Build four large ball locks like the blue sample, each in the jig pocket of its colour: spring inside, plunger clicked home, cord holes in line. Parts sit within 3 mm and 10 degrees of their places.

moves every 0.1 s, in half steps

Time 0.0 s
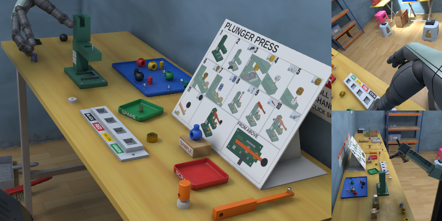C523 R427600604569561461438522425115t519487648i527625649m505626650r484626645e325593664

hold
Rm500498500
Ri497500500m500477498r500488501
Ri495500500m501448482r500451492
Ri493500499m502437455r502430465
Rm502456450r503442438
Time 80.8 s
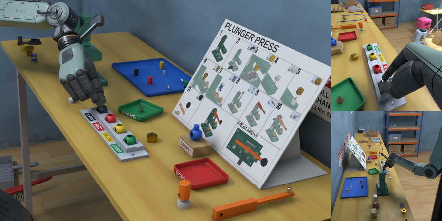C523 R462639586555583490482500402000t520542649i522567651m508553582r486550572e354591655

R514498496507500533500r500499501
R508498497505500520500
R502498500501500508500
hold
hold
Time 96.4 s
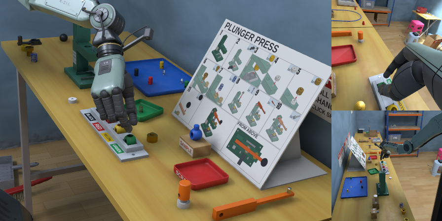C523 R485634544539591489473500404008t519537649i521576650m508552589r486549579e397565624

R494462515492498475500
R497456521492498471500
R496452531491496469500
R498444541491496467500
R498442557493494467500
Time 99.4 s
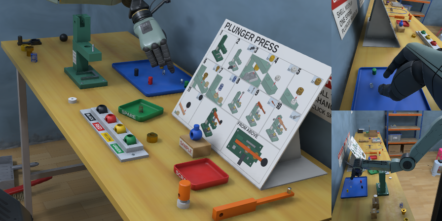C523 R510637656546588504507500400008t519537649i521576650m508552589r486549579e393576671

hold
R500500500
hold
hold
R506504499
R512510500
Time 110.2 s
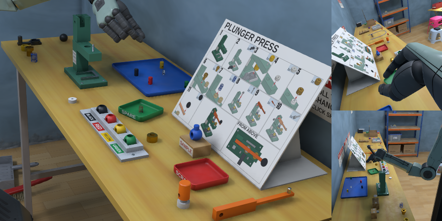C523 R486606631576565490487499401008t519537648i521575650m508553590r487548580e360591663

R524530598502494502500
R520538594502494502500
R515550589501490504500
R512558585501488504500
R507564580503488504500
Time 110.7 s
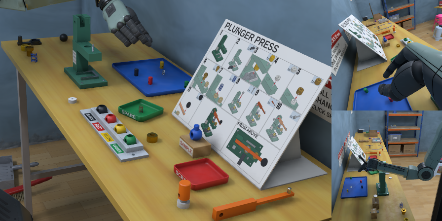C523 R491618657575566495494499400008t519537648i521575650m508553590r487548580e364589669

R503570574503486506500
R501566563501484506500
R499558551501486506500
R499540533501488508500
R501524518499492508500
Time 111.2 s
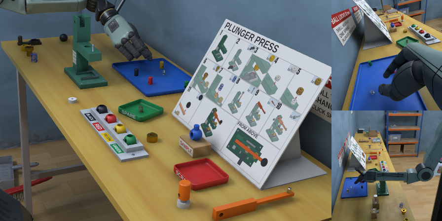C523 R491635673571570504506500400008t519537648i521575650m508553590r487548580e365589672

R501510508
R500502502500498502500
hold
hold
R506506499
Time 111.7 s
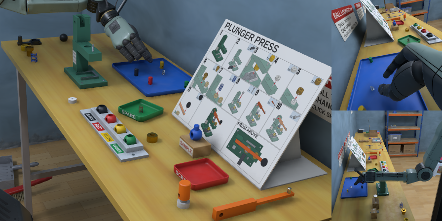C523 R491636674569572505508500400008t519537648i521575650m508553590r487548580e365588672

R516512502
R533520503
R545528504
R547534503
R539534502
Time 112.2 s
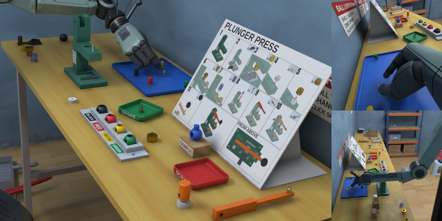C523 R500643674569572505508499400008t519537648i521575650m508553590r487548580e376584675

R523528503
R508520501
R502510500
R500504500
hold
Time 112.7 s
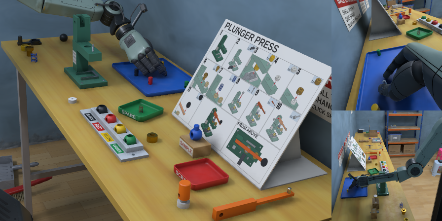C523 R504647675569572505508500400007t520538648i521575650m508553590r487548580e381582677

Rt500499500
Rt500501500i500498500
Rt499504500i500495500
Ri500494500
Rt499504500i501494500
Rt499504500
Rt499504500
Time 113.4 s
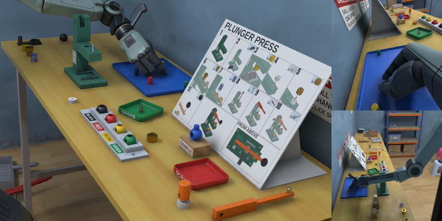C523 R503647675569572505508500400000t521541649i522569651m508553590r487548580e381582677

Rt499502499i500496499m500500499
Rt499506498i501492497m500500496r500500497
Ri501491497r500500496
Rt499508498m500500496
R500498500m500500496r500500497
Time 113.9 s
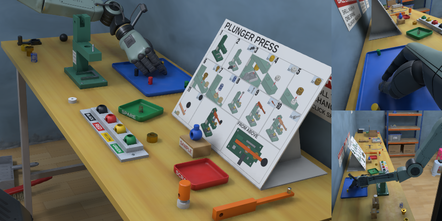C523 R504647675569572505508500400000t521542649i522566650m508553585r487548576e381582677

R500490500m500500496r500500497
R500476500t500506498i501494498m500500496r500500497
R497452496501506494500t501503499i501496499m500500496r500501497
R492434489501512490500m500500498
R488420473501518492500m500500501r500501499
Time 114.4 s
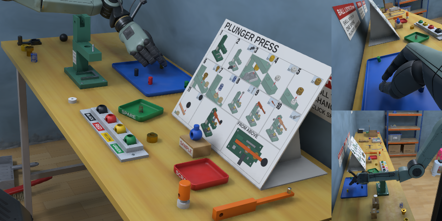C523 R503638673572569502503500400000t520542649i522567650m508553579r487549572e378583676

R479416454500522498500t501505499
R471422438500518500500i500495499m500500501
R465434426500514502500t501506498i500494498m500500499
R459450415t501507498i501493498m500500498r500501499
R459460409498506498500i501492497m500501497r500501498
